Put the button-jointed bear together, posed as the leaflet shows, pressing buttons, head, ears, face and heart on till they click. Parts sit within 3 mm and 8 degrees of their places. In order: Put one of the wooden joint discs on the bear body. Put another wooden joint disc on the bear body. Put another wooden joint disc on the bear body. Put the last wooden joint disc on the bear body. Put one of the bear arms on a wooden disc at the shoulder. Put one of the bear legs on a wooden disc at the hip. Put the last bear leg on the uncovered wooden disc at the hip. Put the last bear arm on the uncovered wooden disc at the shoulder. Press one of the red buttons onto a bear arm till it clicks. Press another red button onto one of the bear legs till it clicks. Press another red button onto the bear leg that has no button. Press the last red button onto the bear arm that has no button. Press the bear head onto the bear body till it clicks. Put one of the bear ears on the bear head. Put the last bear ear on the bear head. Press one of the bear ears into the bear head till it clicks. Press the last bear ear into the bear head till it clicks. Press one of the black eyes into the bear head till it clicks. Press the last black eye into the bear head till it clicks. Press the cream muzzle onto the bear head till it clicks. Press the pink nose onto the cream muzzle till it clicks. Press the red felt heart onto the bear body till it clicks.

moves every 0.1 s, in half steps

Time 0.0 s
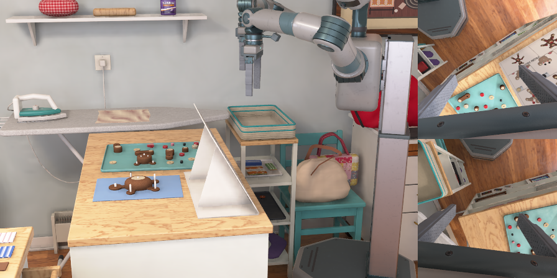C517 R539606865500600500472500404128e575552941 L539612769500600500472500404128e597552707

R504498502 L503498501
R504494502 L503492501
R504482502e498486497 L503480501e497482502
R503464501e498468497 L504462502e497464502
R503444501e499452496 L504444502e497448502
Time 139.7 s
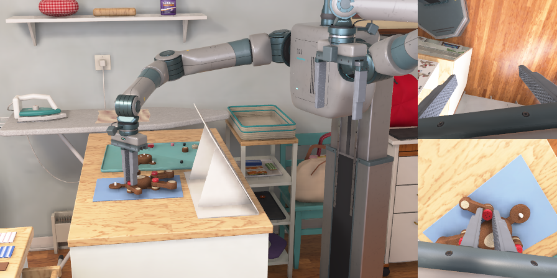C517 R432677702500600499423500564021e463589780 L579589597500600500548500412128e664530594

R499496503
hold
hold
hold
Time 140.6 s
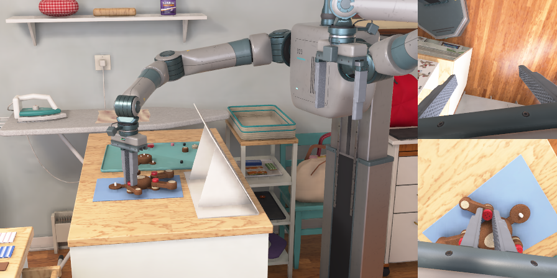C517 R432677702500600500423500564021e463589780 L579590597500600500548500412128e664530594

hold
R502500503500500500540
R502500503500500500540
R501500502500500500529
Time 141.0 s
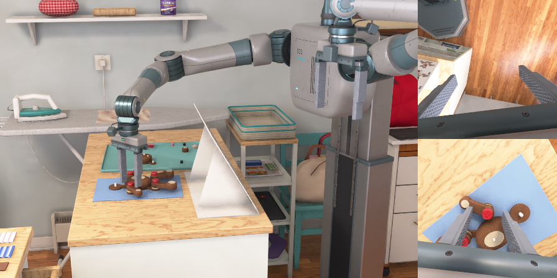C517 R432677702500600500423500564061e463589780 L579589597500600500548500412128e664530594

R499498503
hold
hold
R501496502
R501486502
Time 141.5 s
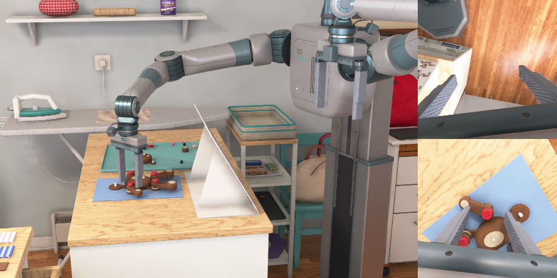C517 R432677702500600500423500564070e463589779 L579590597500600500548500412128e664530594

R502474506500498500500
R502462521500494500500
R502458539500488500500
R503458573500480500500
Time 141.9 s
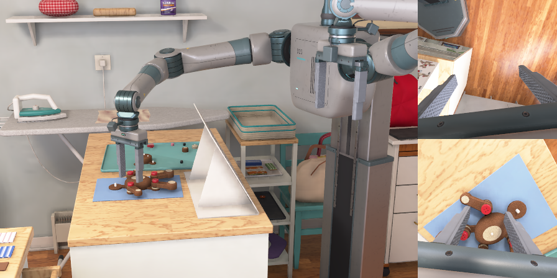C517 R432672704500600500421500561070e462586783 L579590597500600500548500412128e664530594

R505464600500472500500e496468594
R505474622500466500500e501474613
R506480631500464500500
R507486633502464499500
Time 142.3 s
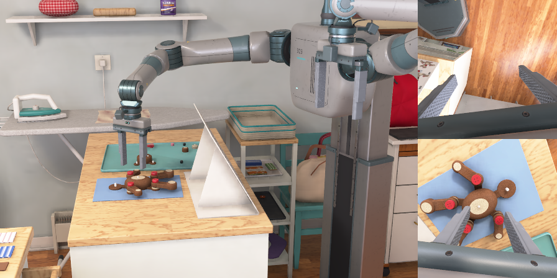C517 R433667722499600500411499546070e462581801 L579589597500600500548500412128e664529594

R506490634502464499500
R506496634502464499500
R506500634501464497500
R507502635501464497500
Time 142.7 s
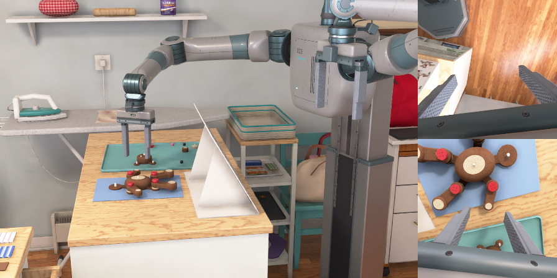C517 R433666745499600500404499526070e466580822 L579589597500600500548500412128e664530594

R507506635500464500500
R506510634500464500500
R506514631500464500500e545496592
R506520624502464499500e545498581
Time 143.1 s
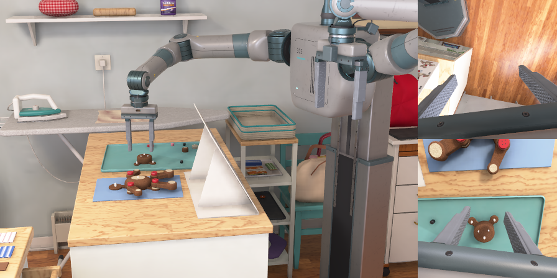C517 R434668767500600499400500505070e474580840 L579589597500600500548500412128e664529594

R506526612502464499500e542500570
R505532586502470499500e530504548
R505532557500478500500
R503522529
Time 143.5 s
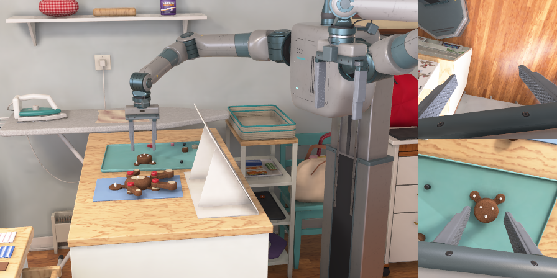C517 R435673783500600500401500487070e480580850 L579590597500600500548500412128e664530594

hold
hold
hold
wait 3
R502498499
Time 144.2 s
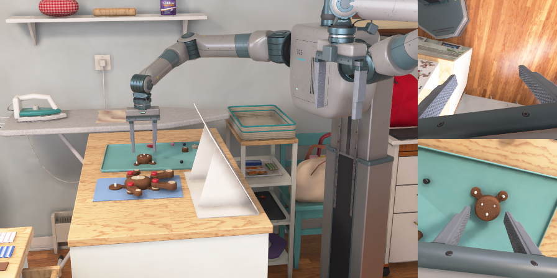C517 R435675785500600500401500485070e481580851 L578589597500600500548500412128e664530594

hold
R502498499
hold
hold
R503512501
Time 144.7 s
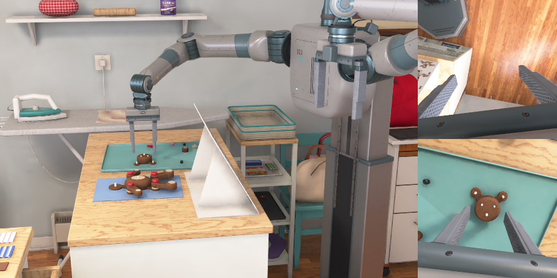C517 R435675784500600500401500485070e481580851 L578589597500600500548500412128e664530594

R504524499
R504538499
R503544501500498500500
R501540502
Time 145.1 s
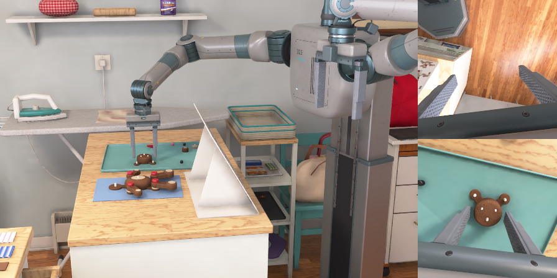C517 R435681784500600500401500484070e480582850 L578589597500600500548500412128e664530594

R501532502
R502518499
R502508499
hold
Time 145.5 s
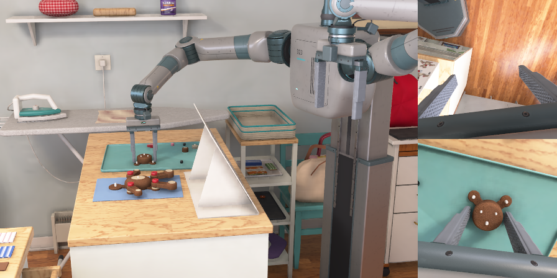C517 R435685784500600500401500484070e480584849 L578589597500600500548500412128e664530594

hold
hold
R501498502500500500497
R501498502500500500497
R501498502500500500497
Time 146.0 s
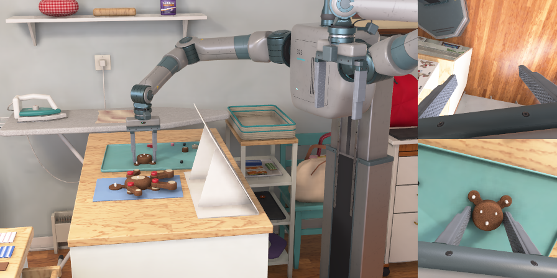C517 R435685784500600500401500484067e480584849 L578589597500600500548500412128e664530594

hold
R503498501500500500497
hold
R503498501500500500497
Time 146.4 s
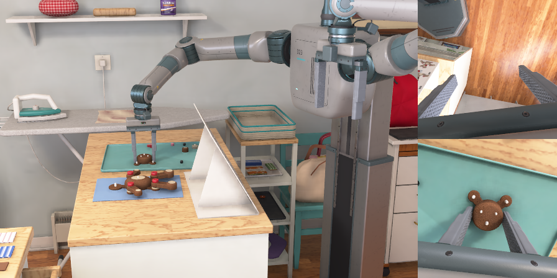C517 R435685784500600500401500484061e480584849 L578589597500600500548500412128e664530594

hold
R501498502500500500497
hold
R501492502500500500497
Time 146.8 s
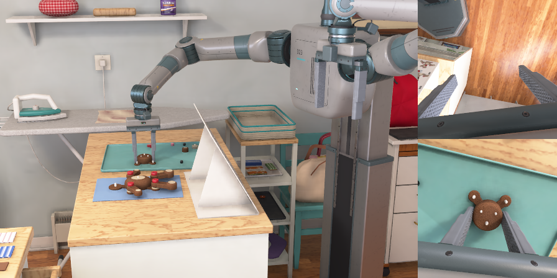C517 R435685784500600500401500484057e480584849 L579589597500600500548500412128e664530594

R501482502
R500470493500508500497
R497460478500518500497
R490454449500536500497
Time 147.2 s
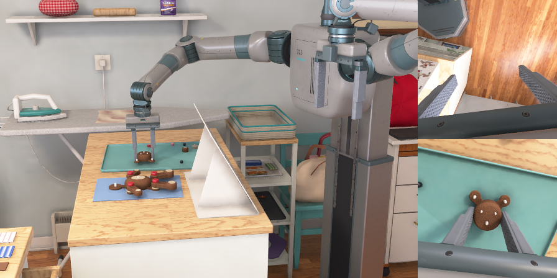C517 R435681783500600500401500488055e479583849 L579589597500600500548500412128e664530594

R482452420500554500497
R476456396500570500497e454490420
R471462382500576500497
R469468376501578502497
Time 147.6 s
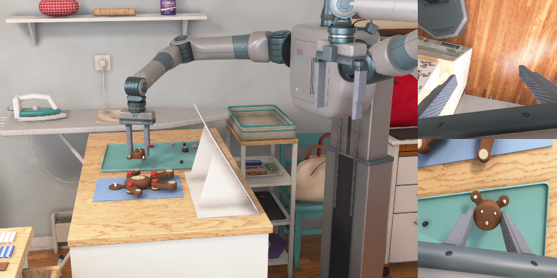C517 R431674767501600500403501524052e473582837 L578589597500600500548500412128e663530594

R470472373501578502497
R472476372499580503497
R472480372498580501497
R469486371498580501497
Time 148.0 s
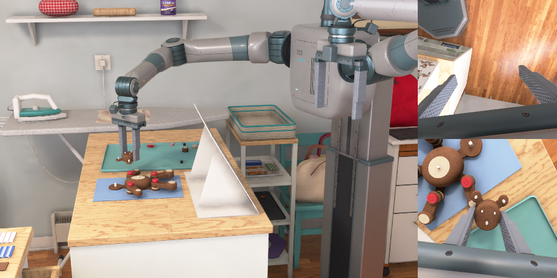C517 R426670746500600500424500565050e465582818 L578589597500600500548500412128e664530594

R469492371500578500497
R470498373500578500497
R472506379499578503497
R476514400499570503497
